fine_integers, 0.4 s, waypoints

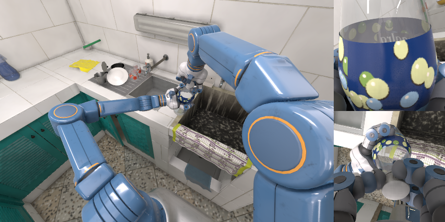R 507 206 1246, 33 23 -92, 16 -97 -18, 10, tips 0 -15 105, 14 12 107, -26 23 108. L 546 217 1136, 67 -74 3, -67 -62 -41, 63, tips 0 44 116, 15 -42 117, -16 -41 117. Camera 49 42 1579, 59 35 -73, 52 -86 0
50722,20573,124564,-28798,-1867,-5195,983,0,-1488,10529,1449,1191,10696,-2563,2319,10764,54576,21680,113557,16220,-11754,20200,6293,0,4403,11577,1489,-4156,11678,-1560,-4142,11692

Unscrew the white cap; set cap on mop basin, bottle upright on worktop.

50547,20637,124680,-28810,-4292,-5522,57,-100,-312,9540,855,636,10259,-271,578,9290,54562,21684,113487,16118,-11866,20093,4803,0,2691,11226,1400,-2917,11477,-1642,-2849,11490
